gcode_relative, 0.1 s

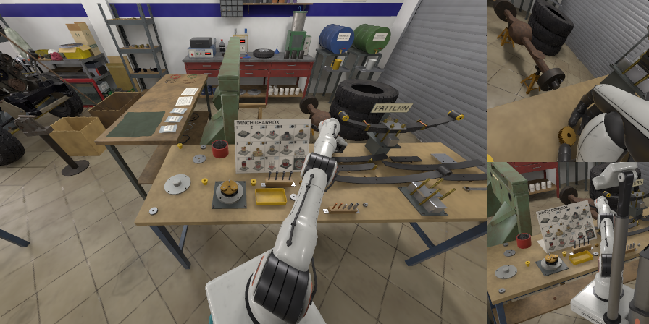R 548 -739 -3, 1 -1 -100, 9 -100 1, 21, tips 24 37 155, 24 96 156, 9 62 105, -14 57 93, -30 55 84. Base. Camera 16 119 720, 66 -31 -69, -42 -91 0

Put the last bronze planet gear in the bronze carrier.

G91 G1 X0.0 Y0.0 Z0.0 A0.0 B0.0 C0.0 S20.1
M100 (thumb) 0.5 2.6 -0.2
M100 (index) 0.1 -1.7 -0.4
